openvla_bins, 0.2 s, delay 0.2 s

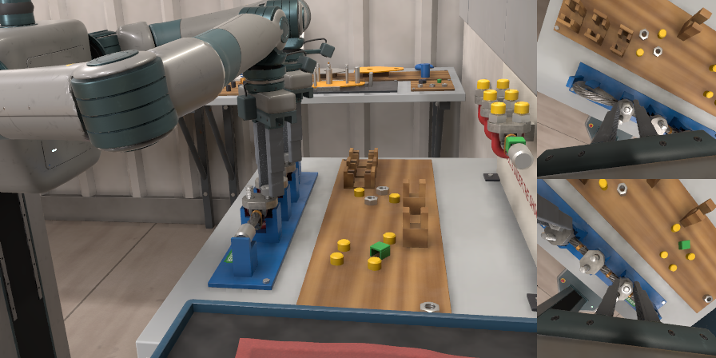R 5 11 1042, 6 94 32, 41 27 -87, 32. L 43 -52 1216, 6 94 33, 41 27 -87, 32. Camera 447, -6 -94 -33

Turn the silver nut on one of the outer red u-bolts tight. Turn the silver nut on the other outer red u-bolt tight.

128 129 127 131 165 141 0 129 128 127 131 164 141 0
